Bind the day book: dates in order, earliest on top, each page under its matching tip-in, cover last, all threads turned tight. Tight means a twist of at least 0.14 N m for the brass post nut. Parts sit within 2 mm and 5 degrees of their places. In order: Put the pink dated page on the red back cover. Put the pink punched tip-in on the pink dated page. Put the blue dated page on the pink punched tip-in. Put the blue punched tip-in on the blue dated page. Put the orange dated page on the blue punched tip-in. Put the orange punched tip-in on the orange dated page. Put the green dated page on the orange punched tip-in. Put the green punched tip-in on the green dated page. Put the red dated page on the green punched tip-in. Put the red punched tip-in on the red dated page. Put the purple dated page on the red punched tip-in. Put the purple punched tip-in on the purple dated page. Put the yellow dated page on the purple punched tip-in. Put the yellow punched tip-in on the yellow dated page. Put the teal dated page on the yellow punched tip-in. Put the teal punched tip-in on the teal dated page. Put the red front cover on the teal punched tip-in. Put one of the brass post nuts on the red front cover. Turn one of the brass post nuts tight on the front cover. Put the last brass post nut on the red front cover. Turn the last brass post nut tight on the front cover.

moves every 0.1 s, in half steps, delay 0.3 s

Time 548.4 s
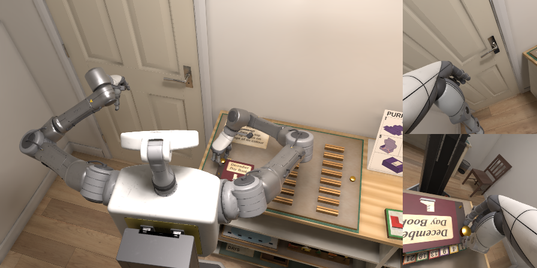C551 R505859499500600501421500438019t516533634i528570637m506565635r489546561e577784458 L399782531500600500485500401104t509510633i525388635m507387635r489387631e330771460

Rt499497501i499501500m501505501r500498507
Ri499499500m501500501r500500505
Rt500501500r500500503
Rr500500502
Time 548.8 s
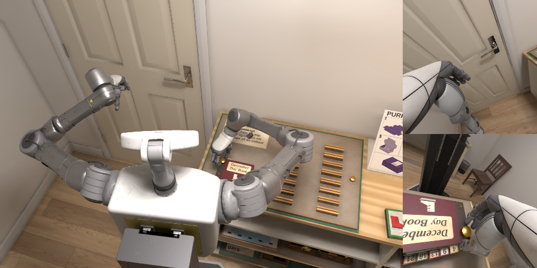C551 R505859499500600501421500438034t514525634i526576635m506575635r489544567e578784458 L399782531500600500485500401104t509510633i525388635m507387635r489387631e330771460

hold
hold
R501494497500484500500t500501500i500499500m500499500
R501490497500466500500t500504499i500497499m500497499
R498490496500442500500t500501500i500499500m500499500
